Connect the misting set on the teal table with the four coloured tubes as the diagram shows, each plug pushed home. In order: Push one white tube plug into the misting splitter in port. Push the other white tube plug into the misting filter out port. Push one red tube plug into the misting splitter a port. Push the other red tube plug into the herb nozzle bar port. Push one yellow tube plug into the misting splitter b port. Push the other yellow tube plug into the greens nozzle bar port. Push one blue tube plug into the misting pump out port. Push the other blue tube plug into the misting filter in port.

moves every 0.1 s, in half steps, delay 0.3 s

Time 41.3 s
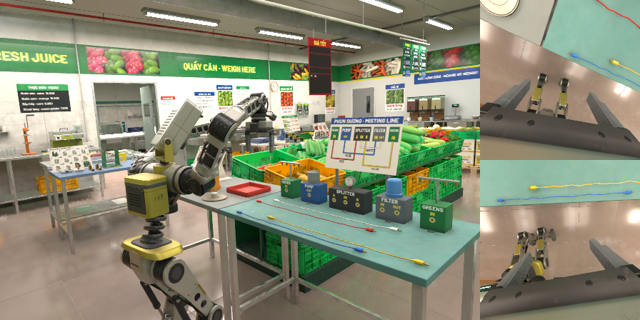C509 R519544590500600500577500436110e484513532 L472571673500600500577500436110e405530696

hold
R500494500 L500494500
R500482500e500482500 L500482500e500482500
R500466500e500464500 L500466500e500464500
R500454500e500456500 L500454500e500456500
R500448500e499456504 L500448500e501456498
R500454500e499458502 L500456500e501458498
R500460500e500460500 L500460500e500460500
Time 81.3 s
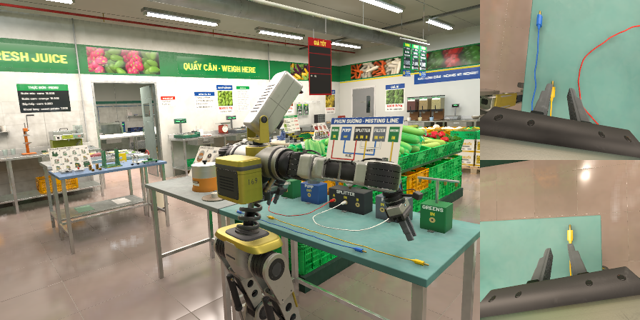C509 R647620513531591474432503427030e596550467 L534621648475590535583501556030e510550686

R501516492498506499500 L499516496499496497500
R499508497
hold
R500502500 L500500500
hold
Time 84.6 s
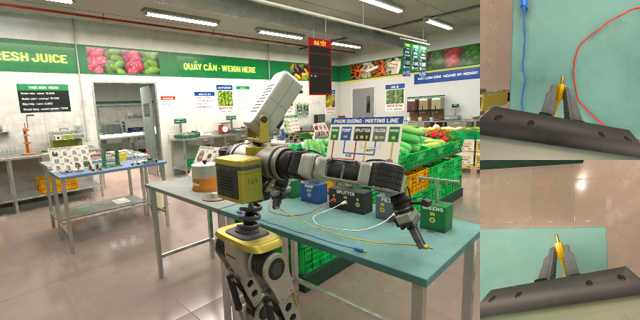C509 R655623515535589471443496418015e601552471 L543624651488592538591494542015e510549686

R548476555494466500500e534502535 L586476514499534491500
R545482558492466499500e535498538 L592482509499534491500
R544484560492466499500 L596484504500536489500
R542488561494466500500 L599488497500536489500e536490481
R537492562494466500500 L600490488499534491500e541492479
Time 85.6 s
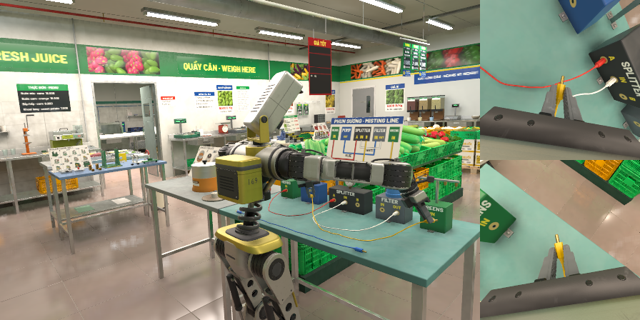C509 R678615546548586486503482402015e618555491 L594614652526591531596480479015e525544678

R514514550492466499500 L589514459497534490500
R511518546492466499500 L582518459498534489500
R510522544493466502500 L575522461499534491500
R510528537493466502500 L566524464499536491500
R510530533494468500500 L557528469499534491500
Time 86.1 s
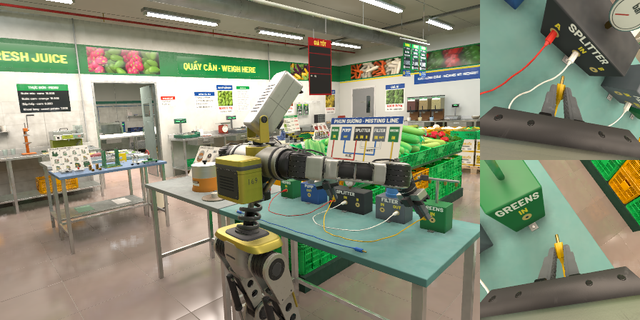C509 R683618561551586496534475409014e622557500 L619617641542589518582472449015e537549669

R506526525494472500500 L543528479499528491500
R506522519496478501500 L528524487498522493500
R509520512498488499500 L517522495499514497500
R506518508500494500500 L511520500498506499500
R502510505500498500500 L506512502
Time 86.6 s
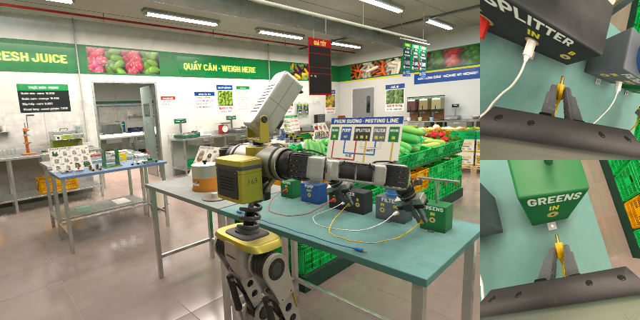C509 R685625569550586504556471423014e623560505 L632623634551586506563467430015e542555663

hold
hold
hold
L500500500
hold
R500500500
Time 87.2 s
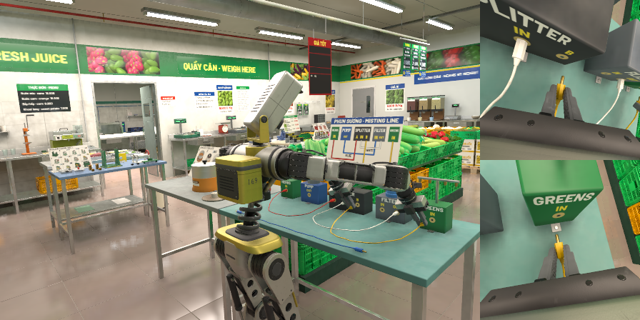C509 R686628570550586506560470425014e623561507 L634626634552585502560466427015e543559662

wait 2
R514498503 L506502513
R528496506499498502500 L513504524500502500500
R533496509 L518504528
R531498513e510496533 L519502526
R523498512 L517500519
R514498509 L512500513
R508500507 L508500507
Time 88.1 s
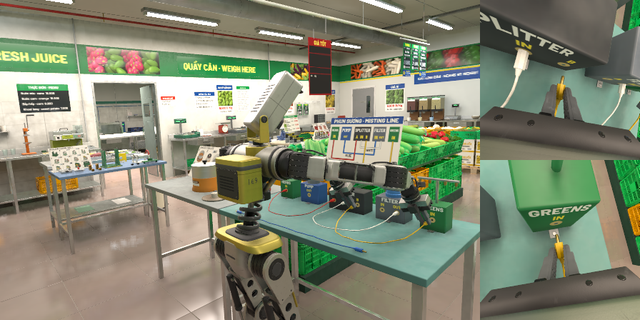C509 R692627571549587506560471426014e625561512 L637627639552585502559466427015e543560661

R508500507 L508500507
R513500511 L513500511
R516500514 L516500514
R522500516 L522500516
R523500519 L525500519
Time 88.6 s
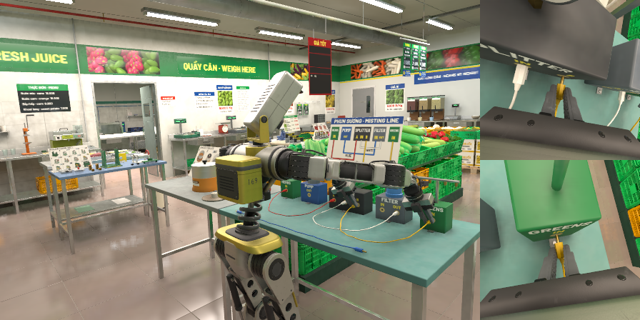C509 R695627574549587506560471426014e625561515 L640627642552585502559466427015e544561659

R523500519501500498500 L523500519
R525500519 L523500519
L520500516
R521500514
R514500509 L514500509
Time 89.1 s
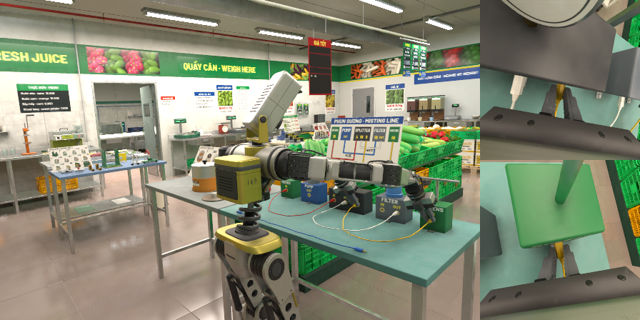C509 R698627576548588505560471426015e626562521 L643627644551586501559466427015e547563655

R505500504 L505500504
R502500501 L502500501
R501500498 L498500499
hold
R500500500
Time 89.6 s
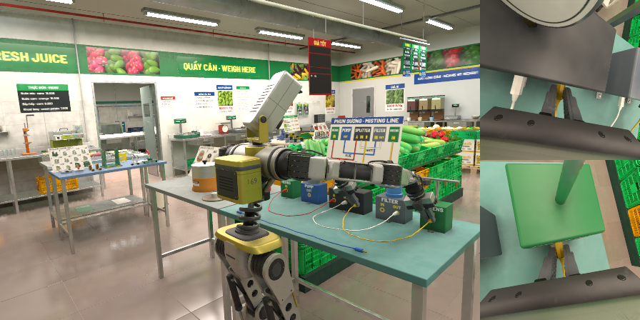C509 R698627576549587505560471426014e626562520 L643627644551586502559466427015e546562656

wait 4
R499500497
hold
hold
R499500497500500500516 L498500499500500500516
R499498497 L498498499
R491488497500502500500 L487486502500496500500
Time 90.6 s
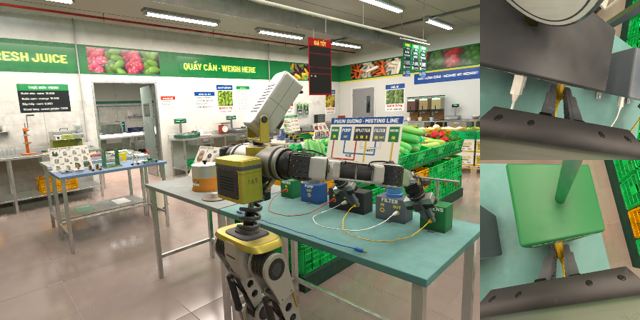C509 R698627576550587506560471426014e626562519 L643627644552585502559466427015e546562657

R480474497502508501500 L473472505501492503500
R468466493504518499500 L449466512500480506500
R462466489507526498500 L430464518501468509500
R457468485506530500500 L413468524501464509500
R451472483506532500500 L401472527501464509500
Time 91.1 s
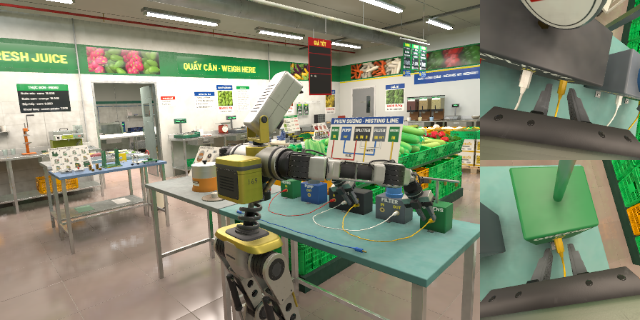C509 R695623575550587505557471423030e625561517 L639623645551586505563467430031e544559660

R445476481506532500500e495484473 L396476531501466509500e448458545
R442478479506532500500 L393480532501468509500e445464542
R438482478506532500500 L393486532499468508500e444472538
R434486477506530500500 L393490532499470508500
R433488474506530500500 L393492532501472509500
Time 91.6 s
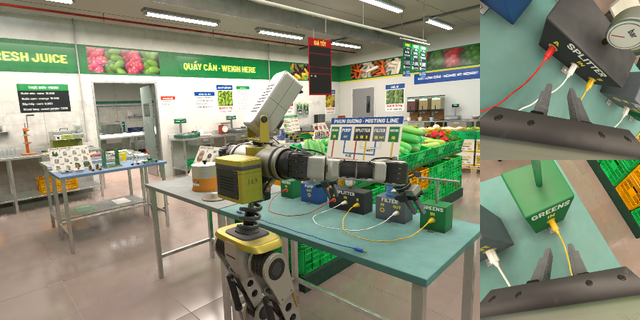C509 R680615570551586495529477407030e624556507 L610614653539589522586473456031e529545676

R431492473506532500500 L391492533500472511500
R429494473506532502500 L392494534499472508500
R429496473506532502500 L392498534499472508500
R429500473506532500500 L391500533501474509500
R430504475506532500500 L391502532501474509500
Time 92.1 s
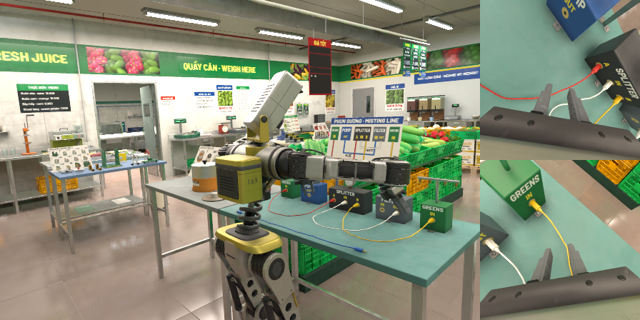C509 R663612564549586487503483402030e622556502 L584612661527591530595479478031e514541683

R431506473506532500500e496496488 L391504533501472509500
R433508474506532500500e496500492 L392506534501472509500
R437510475506532500500e496508492 L391508533499472508500
R438512476506530502500e496508492 L391510533499470508500
R442514477506530502500e497508497 L392512534501468509500
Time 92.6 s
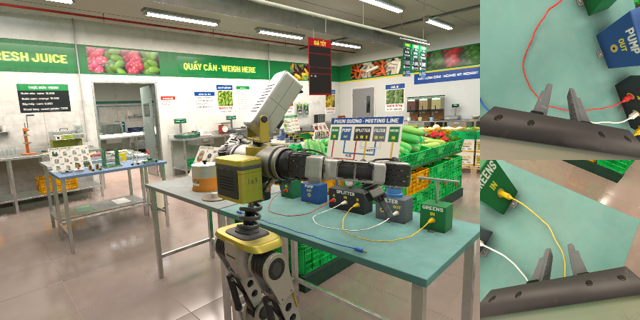C509 R642612556543587478471490405030e620556497 L552612671512592536599486505031e487542689

R448518479506532500500e498508499 L393514532500466511500
R454520481506532500500 L396518529500466511500
R457522485506532500500 L401522529502464511500
R462524487506532500500 L413526524502464511500
R470526489506530500500 L429528520501464509500
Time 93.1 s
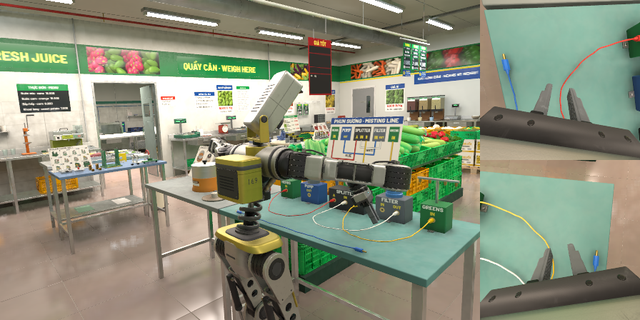C509 R626616550536589471444495417030e619559495 L522616680493593537594493535031e461547686

R479526493504526499500 L451526512501468509500
R487522495504520499500 L469522508502476507500
R492518497504512501500 L483520505501486504500
R497516497502506501500 L493516502499492502500
L497510501
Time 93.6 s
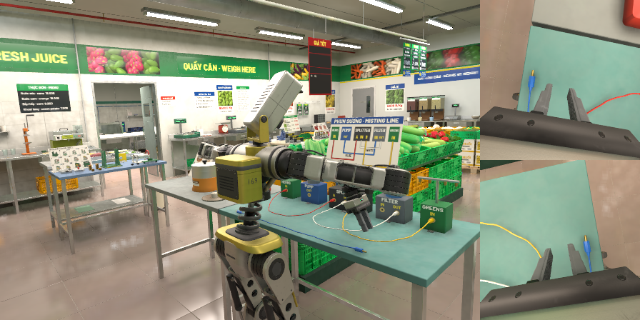C509 R619622548529590468426500433030e619562496 L506622685476591534580499560031e452550683

hold
R501500503
hold
hold
hold
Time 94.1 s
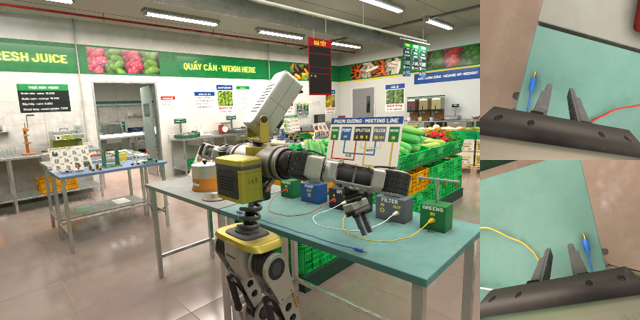C509 R619625547527591468423500436030e619563496 L504625685473591532577500564031e453551683

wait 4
B495500500
B483500500
R498498499 B470500500
B464500500
B468500500
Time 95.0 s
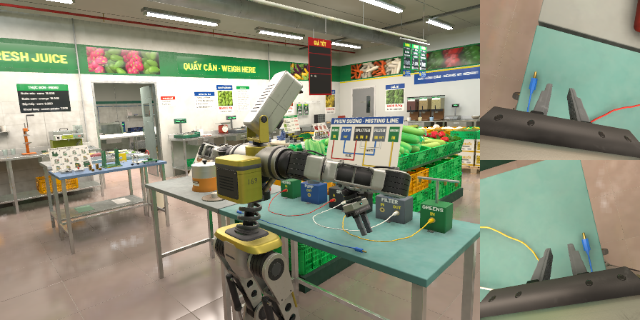C509 R618625547527591468423500436030e618563495 L503625684473591532577501564031e452551682

B483500500
hold
hold
hold
hold
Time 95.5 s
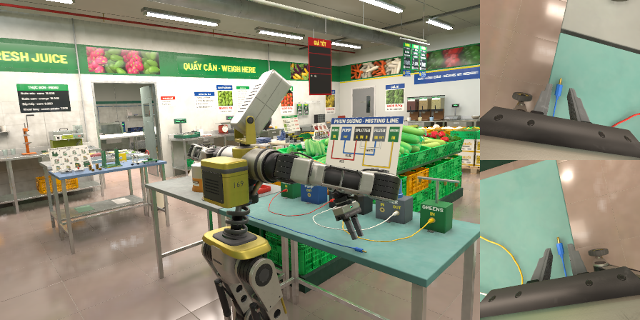C509 R606625538527591468423500436030e606563486 L492625675473591532577500564031e440551673

R500500500
hold
hold
hold
R500520500 L499520497
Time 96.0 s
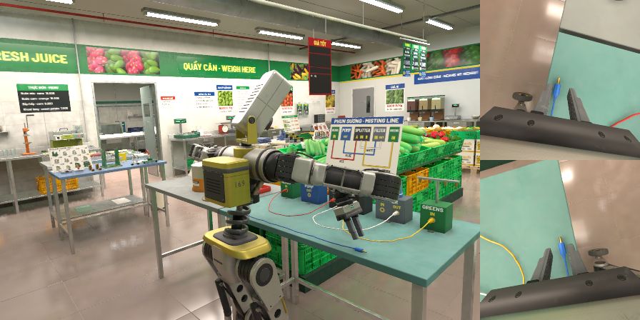C509 R607625539527591468423500436030e607563487 L492625676473591532577500564031e441551674

R498540499 L499540497
R498546499 L499546497
R500542500 L499540497500498500500
R501532498 L499530497
R500522500 L500522500
R498512499 L500514500
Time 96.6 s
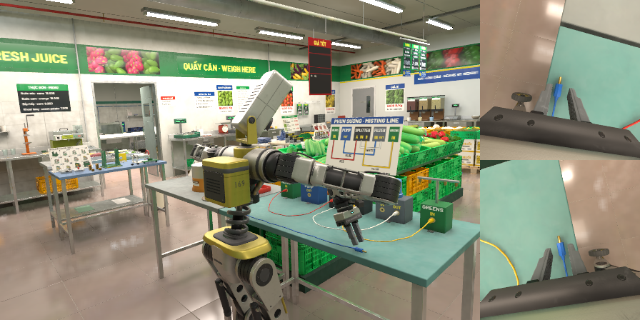C509 R607632538527591468423500436030e607566488 L492632676473591532577500564031e444552675

R500506500 L500508500
R500504500
hold
hold
R500498500500500500470 L500500500500500500469
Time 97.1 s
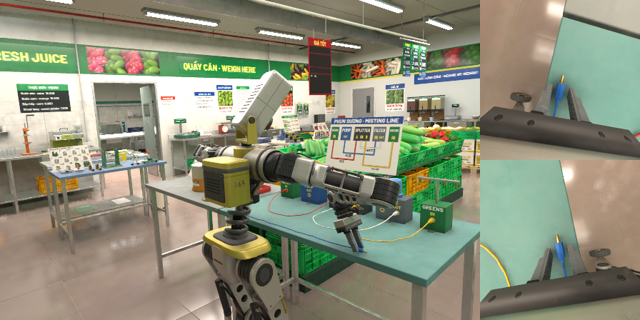C509 R607637538527591468423500436030e606568488 L492637675473591532576500565031e446553676

hold
R500500500
hold
hold
hold
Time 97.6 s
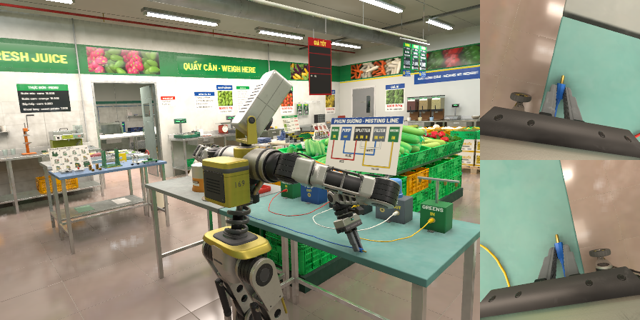C509 R607637538527591468423500436014e606568488 L492637675473591532576500565014e446553676

R503480503500496500500 L503482503500504500500
R508462507500492500500 L510462508500510500500
R521450518500480500500 L524450517500520500500
R535448532500468500500 L539448527500532500500
R546452544500464500500 L555452536500536500500
R553456553500464500500e514476522 L568456543500538500500
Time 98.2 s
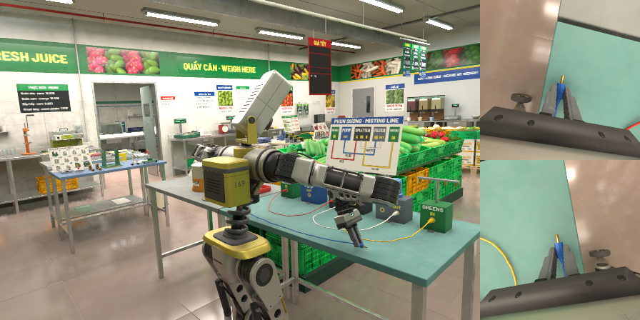C509 R608632540529591469427500432014e607567488 L494632676475591533580500560014e445552675

R558462563500462500500 L578462544500538500500
R560466570500462500500 L587468543500538500500
R561472574500462500500 L592472541500538500500
R562478577500462500500 L597476538500538500500
R559482580501462498500 L601482533501538498500
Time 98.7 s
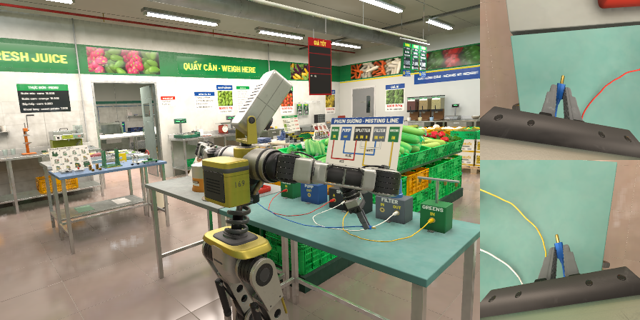C509 R622620554537591481454500411014e609561492 L511620687487591540596501529014e449549677

R554486581503462499500e511490546 L603488528501538498500
R548490581502462501500e510490550 L602490523501538498500
R543496581500464500500e507496551 L598494516500538500500
R536500578500464500500e505500553 L597500509500538500500
R530504576500462500500e502502547 L595506502499538497500
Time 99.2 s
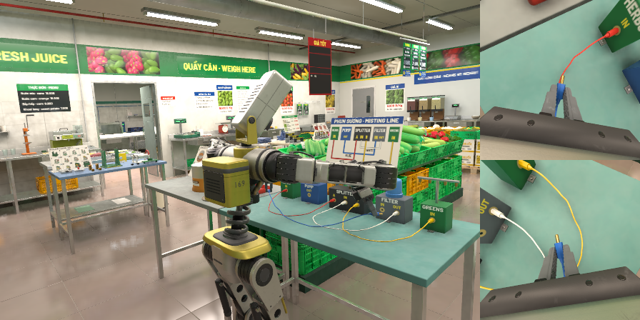C509 R638615575541591495488500401014e613559505 L539615696502591542600501493014e466546680

R525510573503462499500e501502540 L588510497499538497500
R518514568503462499500e499508540 L583512493500538500500
R514518562500462500500e497508537 L576518489500540500500
R512524557500462500500 L570522487501538498500
R508526549502462501500 L560526487501538498500
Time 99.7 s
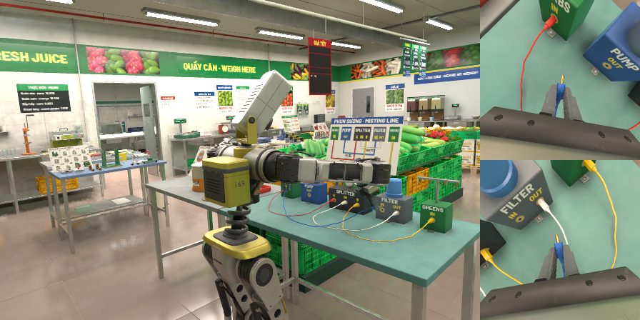C509 R647616596540591510523500403014e614559518 L564616697517591537591500459014e484546680

R506528542502464501500 L552528491500538500500
R506528532500470500500 L538528494500532500500
R507526524500476500500 L527526497501524498500
R506522513500484500500 L516522502501514498500
R506518508 L511518504500506500500
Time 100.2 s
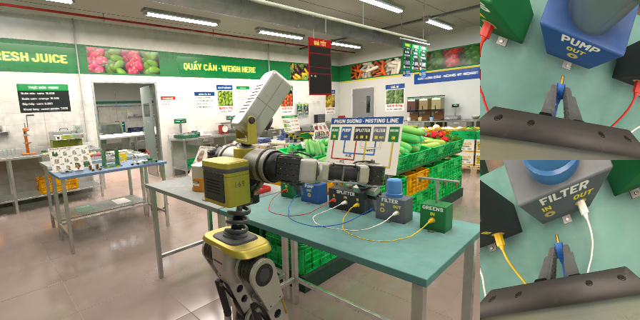C509 R650622610534591523555500417014e614562527 L582622694529591529570500429014e496550677

R505510504 L508510503
hold
R500500500
hold
hold
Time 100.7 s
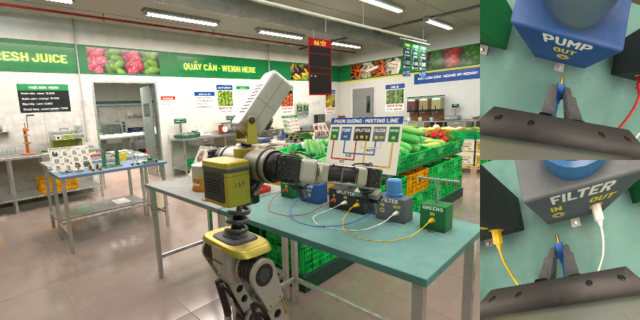C509 R651627613532591526563500422014e613565531 L585627694532591526564500423014e500554676

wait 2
R514500503 L504498512500502500500
R528500506500498500500 L510498525
R533500509 L516500527
R530500511 L519502524
R521500512 L517500519
R514500509 L512498513
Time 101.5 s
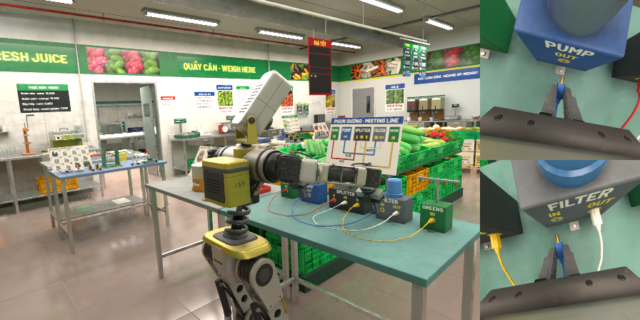C509 R654627613532591526563500423014e612565532 L586627697532591526563500422014e500554675

R510498508 L509498510
R510498508 L508500507
R513500511 L512502508
R516500514 L516500514
R522500516 L521500518
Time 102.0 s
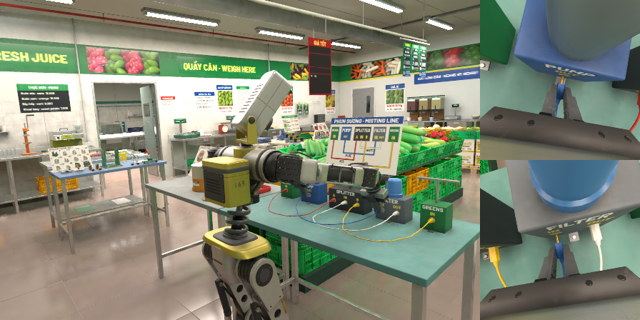C509 R660627616531591526563500423014e611566539 L591627702532591526563500422014e506556673

R523500519 L522500521
R523500519 L522500521
R521500518 L522500521
hold
L517500517
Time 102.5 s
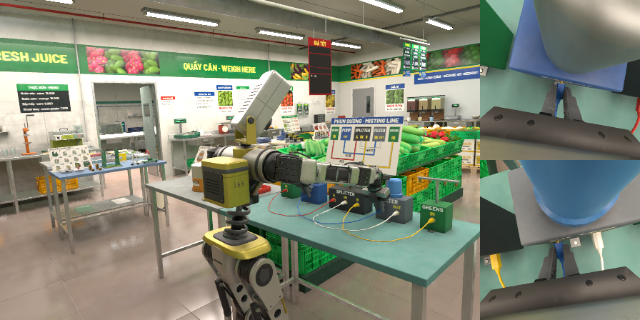C509 R663627619530592525563500423014e608566546 L594627704531592525563500422014e511558670

R511500510 L511500510
R505500504 L504500506
R502500501 L501500503
R498500499 L498500499
R498500499
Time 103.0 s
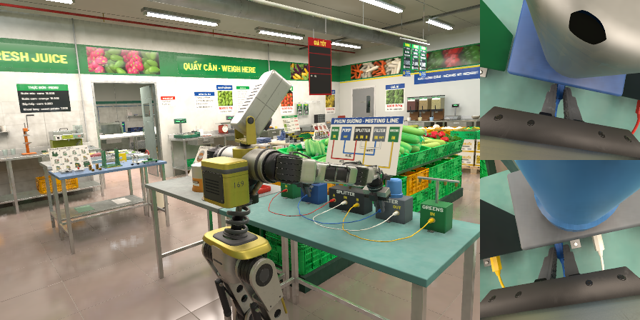C509 R663627619530592525563500423014e608566545 L594627704530592525563500422014e510558670

hold
hold
hold
R500500500500500500516 L498500499500500500516
R498496499 L498496499
R492480493e509484482 L492480493
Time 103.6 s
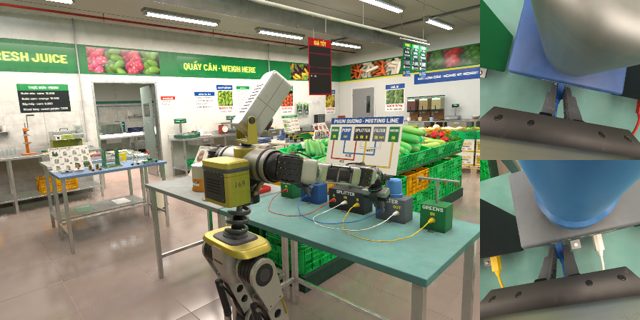C509 R663627619532591526563500423014e609566543 L594627704532591526563500422014e509557671

R484460484 L484460486
R471440473 L469438474
R457426466 L457426466
R449422459 L447424458
R446430455 L444430455e439452517
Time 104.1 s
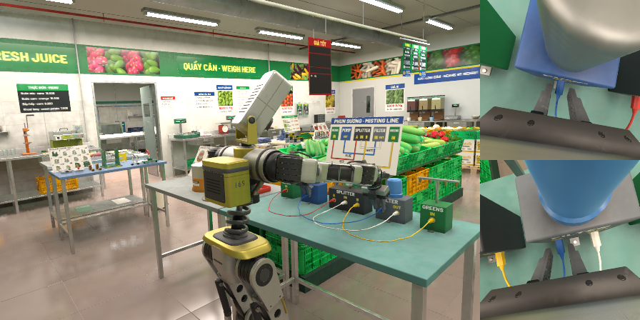C509 R661623617532591526563500423030e611563539 L592623703532591526563500422030e506554673

R451444459 L451444459
R461456467e504472459 L461458467
R472472477e502478471 L472472477
R482484485e500490481 L482482485
R492492493e500498494
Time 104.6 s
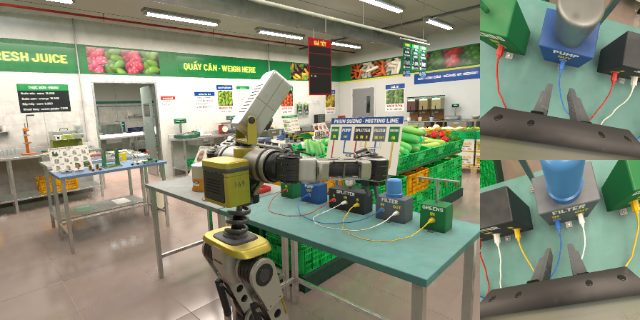C509 R648604606532591527563500423030e615555522 L578604692532591527563500422030e489542678

R498496499 L499498497
hold
hold
hold
hold
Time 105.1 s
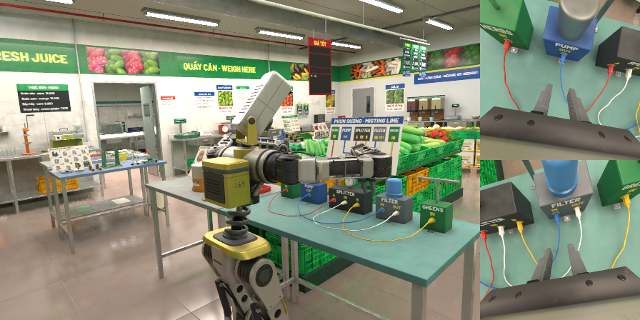C509 R643599603532591526563500423030e615552517 L574599688532591526563500422030e485540679

hold
hold
hold
hold
hold
